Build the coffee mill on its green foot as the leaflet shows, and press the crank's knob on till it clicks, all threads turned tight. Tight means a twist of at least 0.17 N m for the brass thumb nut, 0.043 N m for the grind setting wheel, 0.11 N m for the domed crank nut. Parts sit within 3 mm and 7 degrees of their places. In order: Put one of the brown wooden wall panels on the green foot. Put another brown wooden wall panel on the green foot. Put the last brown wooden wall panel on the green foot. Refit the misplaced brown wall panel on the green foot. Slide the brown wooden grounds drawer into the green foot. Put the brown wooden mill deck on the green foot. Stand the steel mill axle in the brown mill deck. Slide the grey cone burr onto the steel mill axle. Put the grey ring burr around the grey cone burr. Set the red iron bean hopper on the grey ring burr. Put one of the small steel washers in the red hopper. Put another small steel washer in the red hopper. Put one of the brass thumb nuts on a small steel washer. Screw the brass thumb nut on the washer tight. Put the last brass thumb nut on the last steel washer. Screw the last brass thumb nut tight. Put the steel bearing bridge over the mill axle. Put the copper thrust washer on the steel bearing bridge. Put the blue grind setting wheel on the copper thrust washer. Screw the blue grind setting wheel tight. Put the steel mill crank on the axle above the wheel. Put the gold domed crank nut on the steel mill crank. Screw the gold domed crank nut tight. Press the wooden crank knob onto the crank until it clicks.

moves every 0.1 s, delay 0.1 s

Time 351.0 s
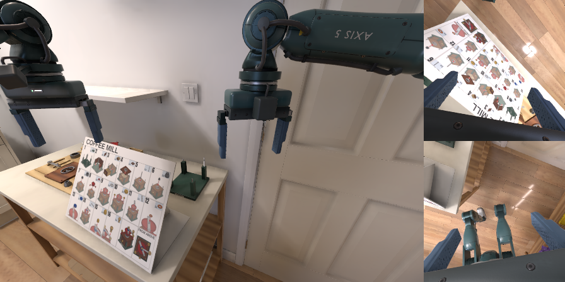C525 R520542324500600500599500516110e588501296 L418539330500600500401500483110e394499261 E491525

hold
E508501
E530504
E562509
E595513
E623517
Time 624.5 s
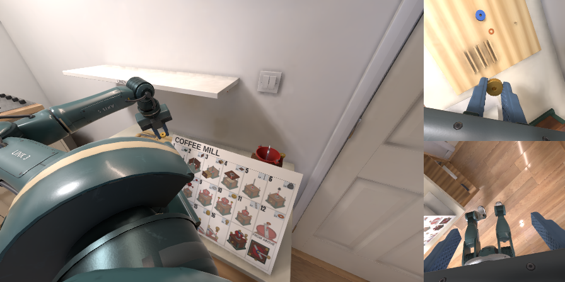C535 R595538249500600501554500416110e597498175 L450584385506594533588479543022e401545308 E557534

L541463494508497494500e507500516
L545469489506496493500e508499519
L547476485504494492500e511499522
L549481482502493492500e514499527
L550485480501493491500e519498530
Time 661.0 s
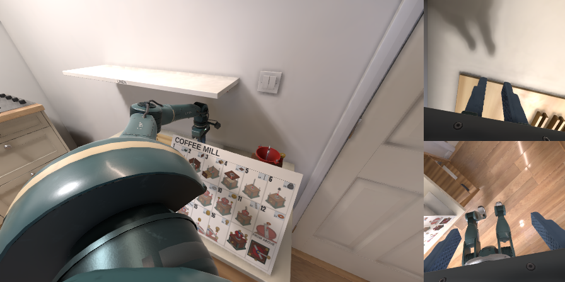C535 R595539249500600501554500416110e597497174 L482626421500600501463501407025e452553354 E557534

L485496509499496501500
hold
L499500501
hold
hold
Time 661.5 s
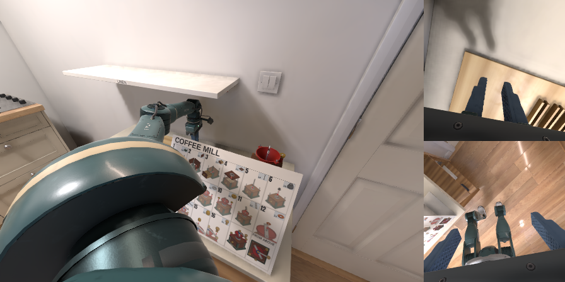C535 R595539249500600501554500416110e597497175 L475625425499600498471498404025e457554355 E557534

B499502500
B497505500
B494509500
B492513500
B490517500
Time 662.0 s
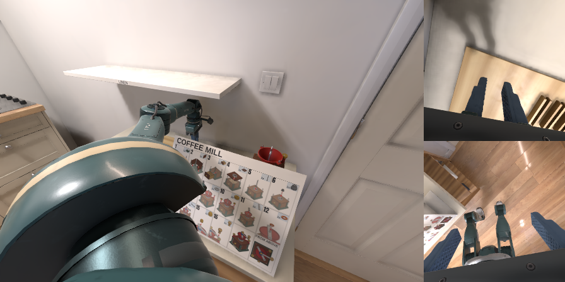C535 R595539249500600501554500416110e597497174 L475625425499600498471498404025e458554355 E557534

B488520500
B485523500
B483526500
B482529501
B481532501
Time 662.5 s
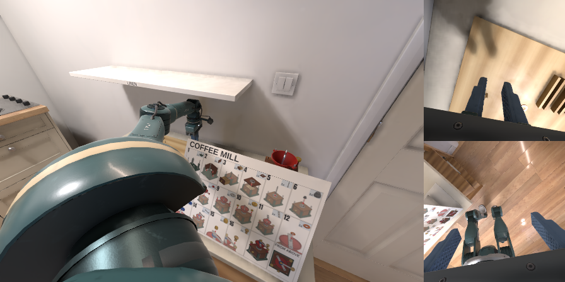C535 R595539249500600501554500416110e598497174 L475625425499600498471498404025e459554355 E557534

B479534500
B478535500
B477536500
B477538500
B476539500
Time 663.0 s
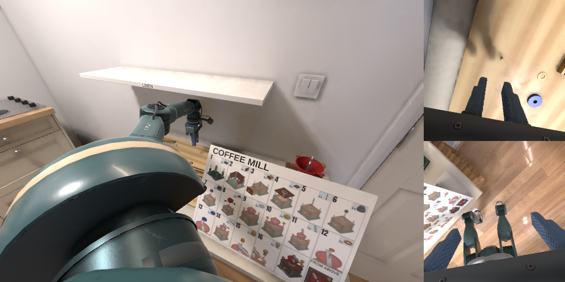C535 R595539249500600501554500416110e599497174 L475625425499600498471498404025e459554354 E557534

B476539501
B476539501
B476539500
B476538500
B477536500
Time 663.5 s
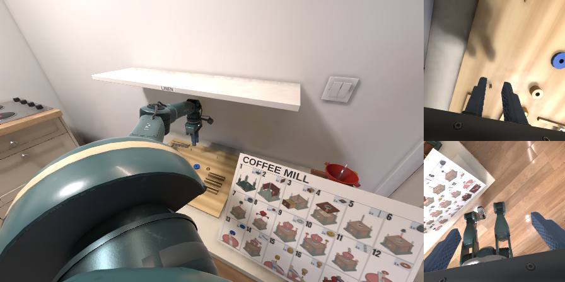C535 R595539249500600500554500416110e599497173 L475625425499600498471498404025e459554354 E557534

B479534500
B480533500
B481531501
B482528501
B485524500
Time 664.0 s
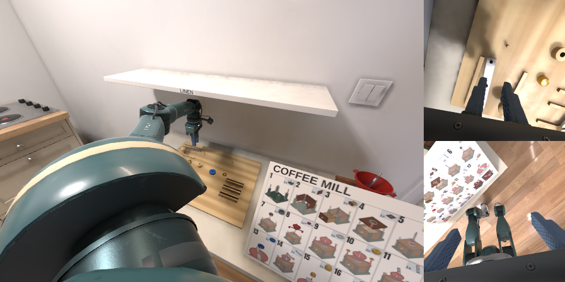C535 R595539249500600500554500416110e598497174 L475625425499600498471498404025e459554355 E557534

B487521500
B489519500
B490515500
B493511500
B495507500
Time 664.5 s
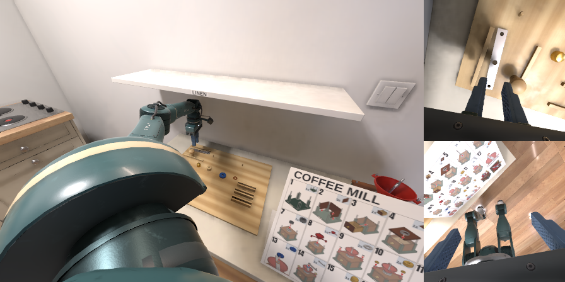C535 R595538249500600500554500416110e598497174 L475625425499600498471498404025e458554355 E557534

B498504500
hold
hold
hold
hold
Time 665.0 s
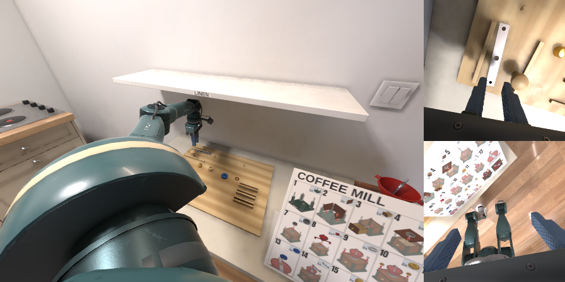C535 R595539249500600500554500416110e596497175 L475625425499600498471498404025e457554355 E557534

hold
L503508500
L506516499501500500500
L505520499
L502520500
L500518500
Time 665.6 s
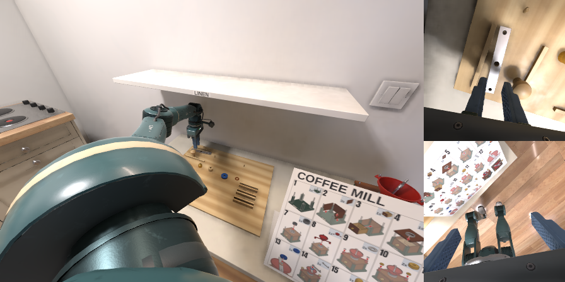C535 R595539249500600501554500416110e597497174 L477630425499600499471498404025e459556355 E557534

L500515500
L500512500
L500509500
L500505500
hold
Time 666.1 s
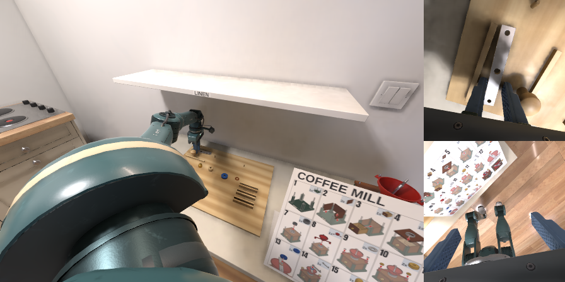C535 R595539249500600501554500416110e597497174 L477638425499600499471498404025e463561355 E557534

hold
L500501500500500501475
hold
hold
hold
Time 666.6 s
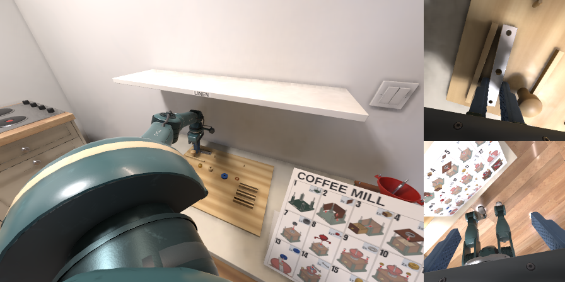C535 R595539249500600501554500416110e597497175 L477638425498600499471499404017e463561355 E557534

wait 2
L500492499
L500483499
L499476500
L499475499
L495478494
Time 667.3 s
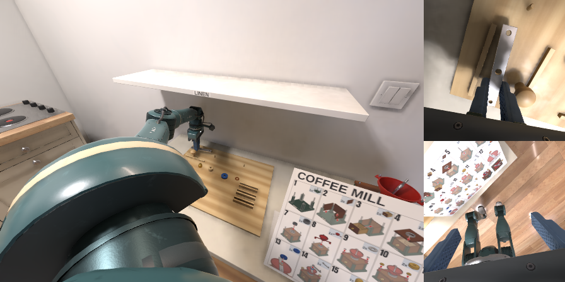C535 R595539249500600500554500416110e597497174 L477632425498600499471498404017e460557355 E557534

L489482486
L479489475
L473495465
L471498462
L473498464
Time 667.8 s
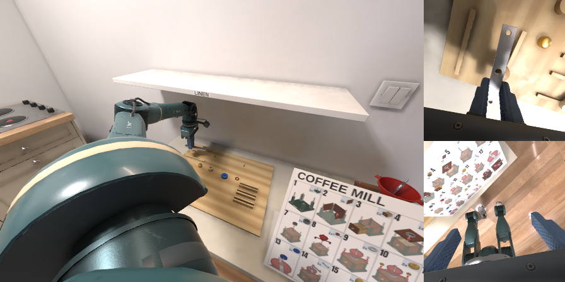C535 R595539249500600500554500416110e597497174 L469624415498600500471499404017e440548350 E557534

L479498471
L485499480
L493500489
hold
L500500500
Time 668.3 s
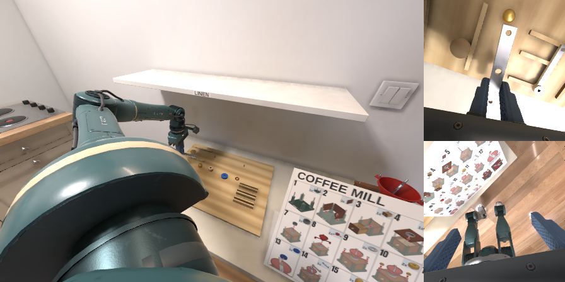C535 R595539249500600500554500416110e597497175 L459624402498600499471499404017e426540342 E557534

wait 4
L501500500
hold
hold
hold
B501499500
B502496500
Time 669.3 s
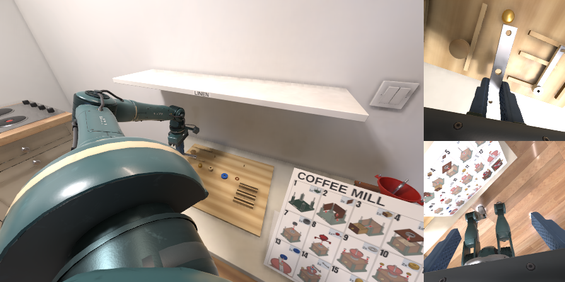C535 R595539249500600501554500416110e597497174 L459624402498600499471499404017e426540342 E557534

B505493500
B507489500
B510484500
B512480500
B515478499
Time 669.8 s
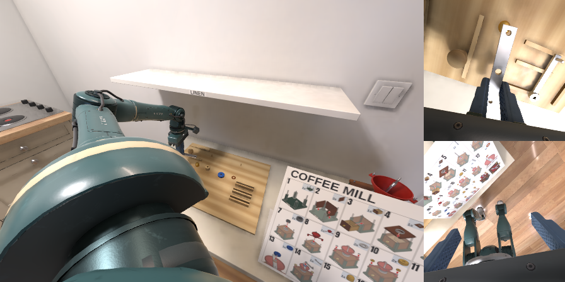C535 R595538249500600500554500416110e597497174 L459624402498600499471498404017e426540342 E557534

B516475499
B518472500
B520469500
B522467499
B522465499
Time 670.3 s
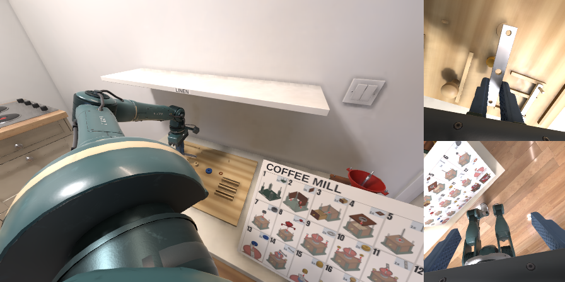C535 R595538249500600500554500416110e597497175 L459624402498600499471499404017e426540342 E557534

B523463500
B524462500
B525461499
B525461499
B525462500
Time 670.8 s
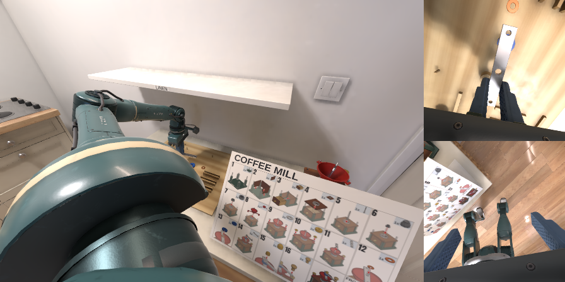C535 R595539249500600500554500416110e597497174 L459624402498600499471499404017e426540342 E557534

B524462500
B524463499
B523464499
B522466500
B521467500
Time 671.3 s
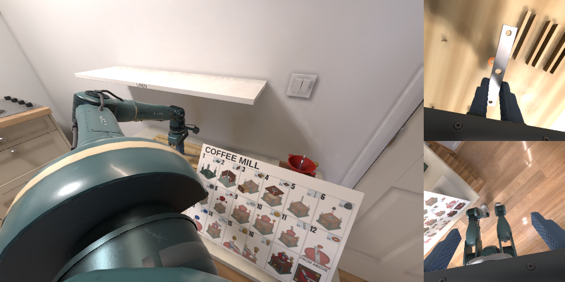C535 R595539249500600501554500416110e596497175 L459624402498600499471499404017e426540342 E557534

B519470500
B517473499
B515476499
B514479500
B511483500
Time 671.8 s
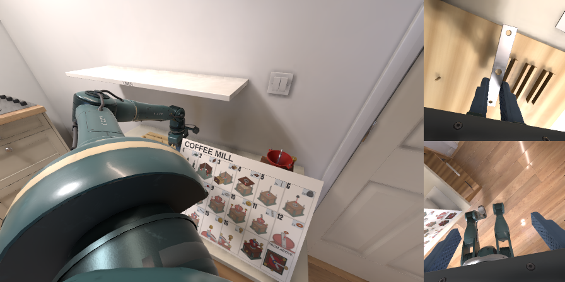C535 R595539249500600501554500416110e596497175 L459624402498600499471499404017e426540342 E557534

B509486500
B506490500
B504494500
hold
hold
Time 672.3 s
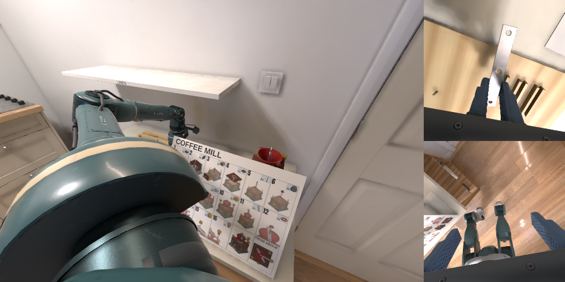C535 R595539249500600501554501416110e596497175 L459624402498600499471499404017e426540342 E557534

hold
hold
hold
L512501494500496500500
L526503487500491499500
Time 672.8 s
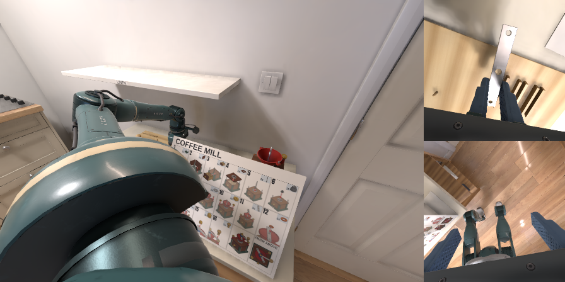C535 R595539249500600501554500416110e597497174 L459624402498600499471499404017e426540342 E557534

L538501481500482498500
L543497479499474497500
L545495479499471497500
L544495480500469498500
L544494478502469498500
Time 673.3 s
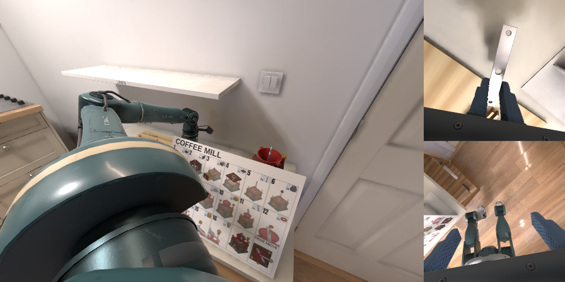C535 R595539249500600500554500416110e597497175 L478624393501600499506499400017e429542344 E557534

L546494476503469498500
L547494475504469499500
L548493473504470499500
L547489472504471498500
L545483472504470497500
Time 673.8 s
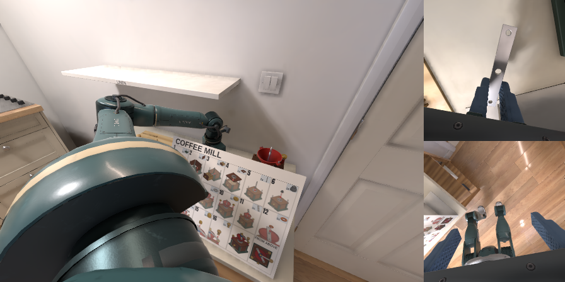C535 R595539249500600500554500416110e597497174 L503621380502600507558505419017e436546348 E557534

L541474472502470496500
L538467473499470494500
L535462475496470493500e524499509
L535461478494471494500e527497509
L538463483493473495500e534502509
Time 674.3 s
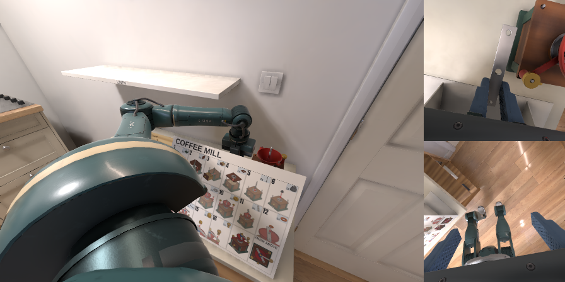C535 R595538249500600500554500416110e597497174 L525606366505599511592500462017e448549353 E557534

L542469488492473497500e543503509
L545475498492473500500
L548478508493472501500
L543483513494475502500
L535488514497479503500
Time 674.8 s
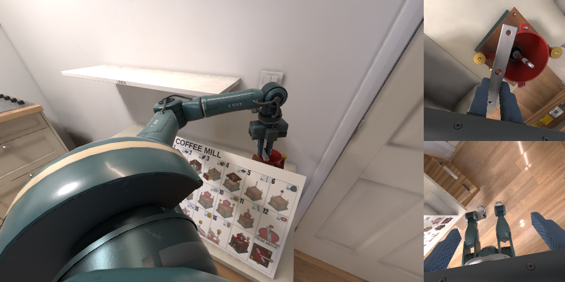C535 R595538249500600500554500416110e596497175 L548590362505600500599495512017e472550357 E557534

L522496510499486502500
L511503505500493501500
L503504503
L500502501500499500500
hold
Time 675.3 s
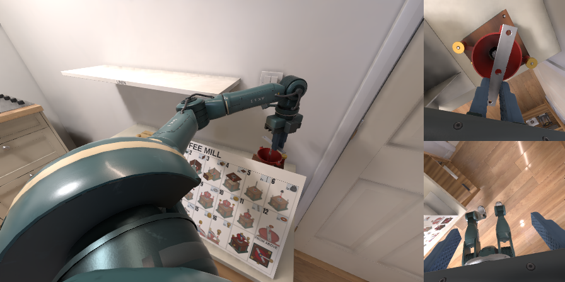C535 R595538249500600500554500416110e597497174 L559588367502600498594499534017e486549356 E557534

L500500500
hold
L500502500500500501500
L500505500500500502500
L500509500
L500513500
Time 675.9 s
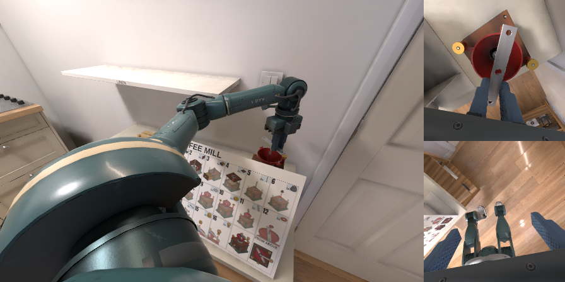C535 R595538249500600501554500416110e597497175 L559589367501600498594500535017e486550356 E557534

L499513500
L499510500
L500505500
hold
hold
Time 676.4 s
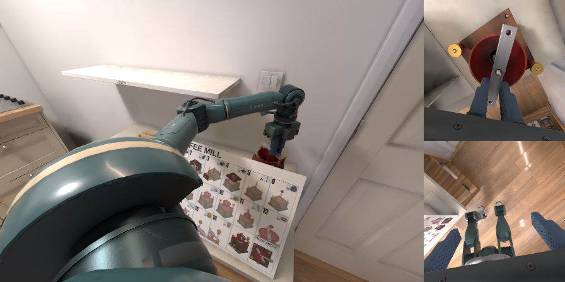C535 R595538249500600500554500416110e597497174 L559595367500600498594500535017e486552356 E557534

hold
L500501500
L500502500
L500505500
L500507500
L500506500501500500500
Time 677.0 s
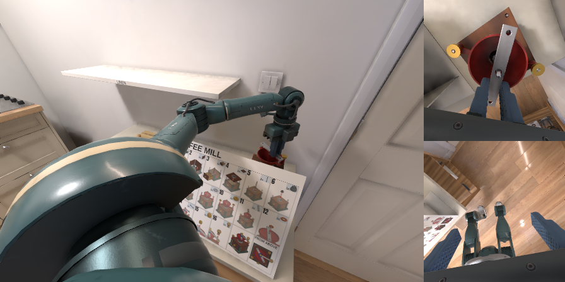C535 R595538249500600501554500416110e597497175 L559596367500600498594501535017e485552356 E557534

hold
hold
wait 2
L500500501
L500503501
L500506500
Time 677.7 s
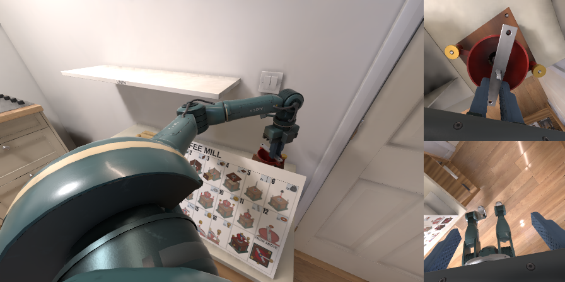C535 R595538249500600501554500416110e597497175 L559598367500600499594500535017e485553356 E557534

L500505500
hold
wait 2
L500503499
L500505499500500500510
L499504500500500500507
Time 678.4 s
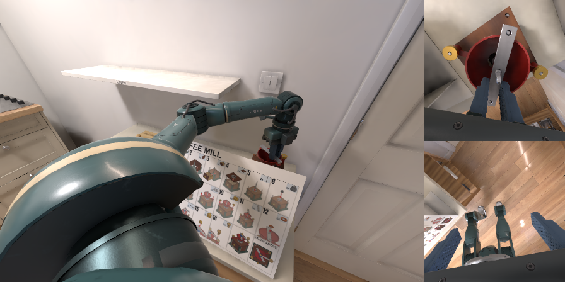C535 R595538249500600501554500416110e597497175 L559600367500600499594500535017e485554356 E557534

hold
hold
hold
hold
L500490500
L500480500
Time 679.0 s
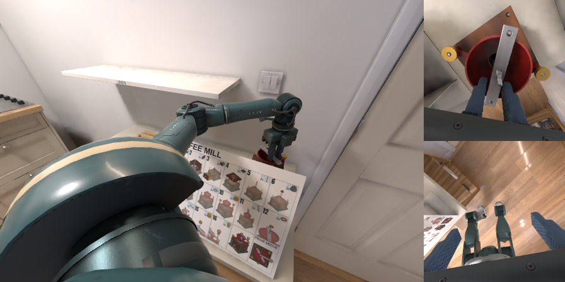C535 R595538249500600500554500416110e597497175 L559600367500600499594500535024e485554356 E557534

L498477500501501500500
L495479501503502499500
L484482503507504497500
L474485505511506495504
L468494508514508496500
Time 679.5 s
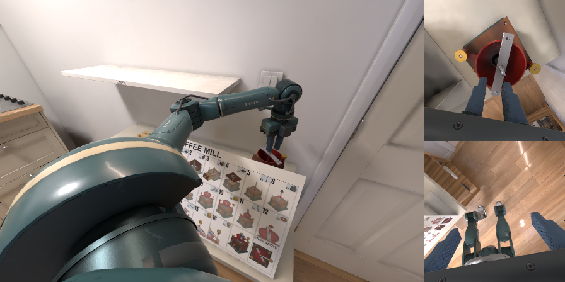C535 R595539249500600500554500416110e596497174 L554589368504600506595495530024e481550357 E557534

L465504511515508498500
L464518514514506500500
L462528517513505502500
L462534519510504504500
L462535520508503506500
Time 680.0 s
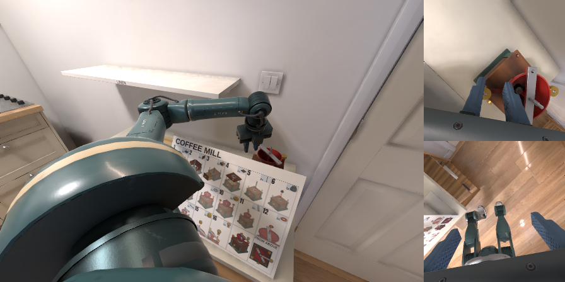C535 R595538249500600501554500416110e597497175 L535597375507595531598488516028e458550356 E557534

L460534521506503507500
L458532521503502507500
L456527522500501507500
L454522523498502508500
L452516523496502507500
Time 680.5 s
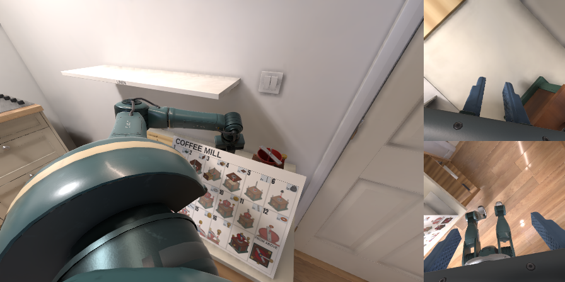C535 R595538249500600501554500416110e597497174 L512613386496593536599500511028e443549352 E557534

L450513523495502506500
L450511523493502505500
L450510522492502504500
L450509520491503501500
L450510519491504499500
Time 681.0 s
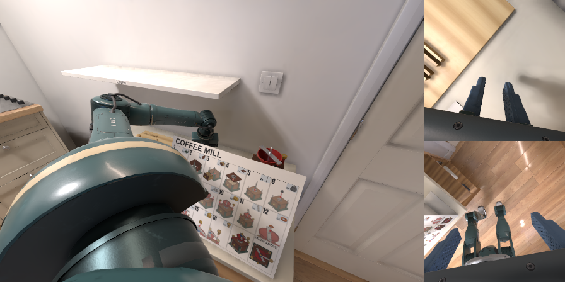C535 R595538249500600501554500416110e596497174 L485620398489596525599510506028e432544346 E557534

L451510519491504497500
L452511518491504496500
L451511518492504495500
L451512517492505495500
L451511517492505496500
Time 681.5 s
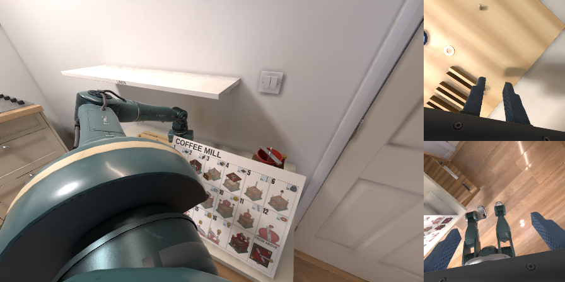C535 R595538249500600501554500416110e597497174 L458626408497600509600503498028e427541343 E557534

L453511516493504498500
L461509513496503500500
L472507509498502502500
L485504504
L495501501
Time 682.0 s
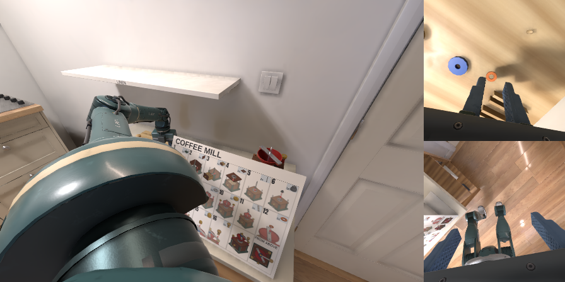C535 R595538249500600501554500416110e597497174 L438630414500600499600500492028e432545346 E557534

hold
hold
L500510500
L500519500
L500520500
L500514500
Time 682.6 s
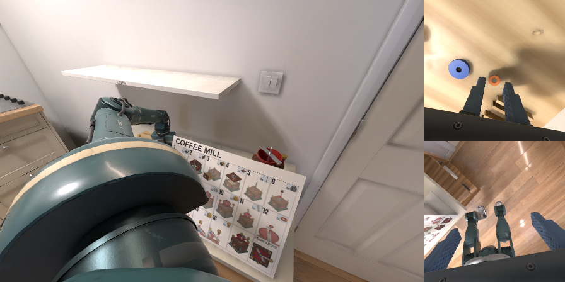C535 R595538249500600501554500416110e597497175 L438634414499600499600501492028e433547347 E557534

L500508500
hold
L499503500500500500472
hold
hold
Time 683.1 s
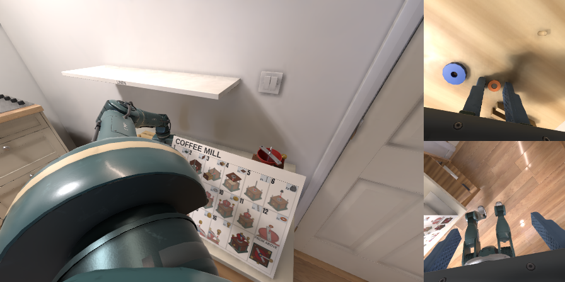C535 R595539249500600501554500416110e596497175 L438638414499600500600501492026e435548348 E557534

hold
hold
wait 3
L502495500
L503488500
L509484498501499501500
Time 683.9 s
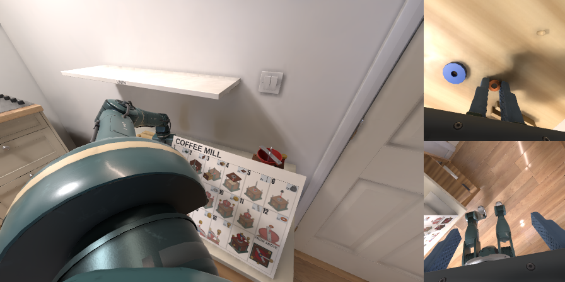C535 R595538249500600500554500416110e597497174 L438636414499600500600501492018e435548347 E557534

L519485496502499502500
L531486493503500503500
L542485490504500503500
L547485485504499502500
L548486481504499501500
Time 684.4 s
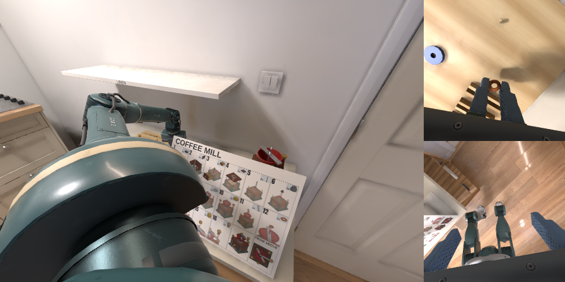C535 R595538249500600500554500416110e597497175 L453628411495600505600506493018e430543345 E557534

L547488479503498500500
L548490477503497499500
L548491476505496499500
L548491477506496499500
L548492477507494499500
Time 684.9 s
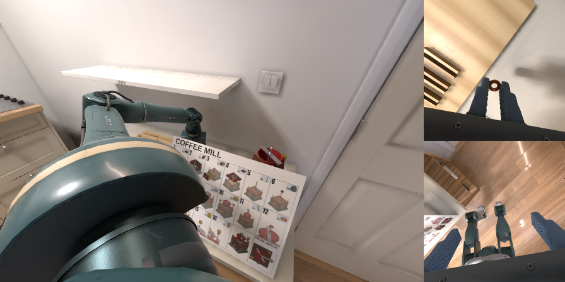C535 R595538249500600500554500416110e597497175 L479623399494599514600507499018e430542344 E557534

L548492478508493498500
L547491478508493497500
L547489479508492497500
L547486479508492496500
L547484479507493495500
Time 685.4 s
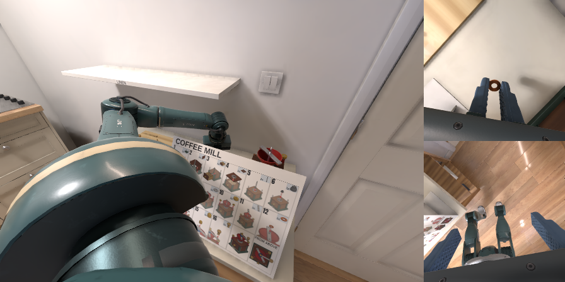C535 R595538249500600500554500416110e597497175 L505617388495596528599502512018e437547349 E557534

L546480480504494494500e527509511
L544475480501494493500
L542470482498495492500
L540468483495497492500
L540465485492497493500
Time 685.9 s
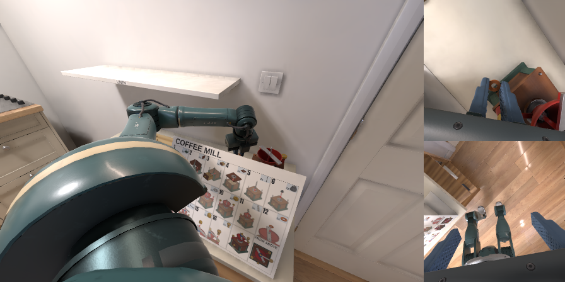C535 R595538249500600500554500416110e596497175 L529604377504595531597489523018e450551354 E557534

L540464488490497495500
L540466492487496499500
L540469495485496502500
L536475498486496505500
L529483500489496506500
